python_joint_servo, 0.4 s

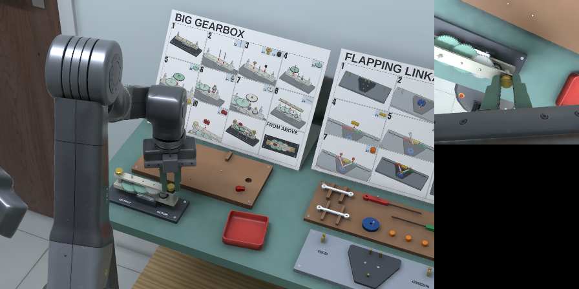R joints -13 30 96 0 54 166, 501 31 80, 0 0 -100, 46 -89 0, 17. Torso joints 380. Base. Camera -545 -489 1195, 71 28 -65, 38 -92 2
arm.servo_j([-0.219, 0.531, 1.672, -0.005, 0.939, 2.890])
arm.gripper.move(0.017)
torso.move(0.380)
base.move(0.000, 0.000, 0.000)

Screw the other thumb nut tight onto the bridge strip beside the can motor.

arm.servo_j([-0.220, 0.530, 1.669, -0.005, 0.944, 2.883])
arm.gripper.move(0.032)
